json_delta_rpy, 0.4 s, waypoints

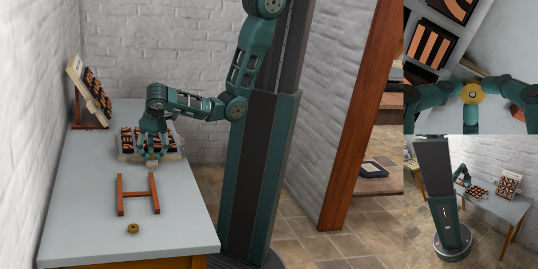R 286 -245 46, 0 -1 -100, 74 67 0, 24, tips 0 -19 151, 19 11 152, -17 10 152. Base. Camera 1215 411 637, -81 -41 -41, -49 87 9

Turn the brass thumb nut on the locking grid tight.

{"arm": {"position": {"x": 1.2, "y": 2.4, "z": 3.2}, "rotation": {"roll": 0.6, "pitch": 0.0, "yaw": 0.8}, "grip": 0.22, "thumb": {"thumb_x": 0.0, "thumb_y": -5.3, "thumb_z": -0.3}, "index": {"index_x": 4.9, "index_y": 2.5, "index_z": 0.2}, "middle": {"middle_x": -5.2, "middle_y": 2.7, "middle_z": -0.6}}}
